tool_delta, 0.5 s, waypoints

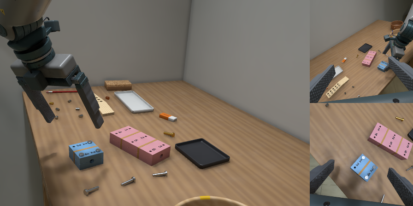R -171 280 626, 27 90 35, 92 -13 -38, 128. L -414 -22 795, 87 47 -12, -18 7 -98, 128. Camera 392, 2 34 94, 100 -7 0

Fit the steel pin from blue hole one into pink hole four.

R501488511499496501500 L501502500500500500500
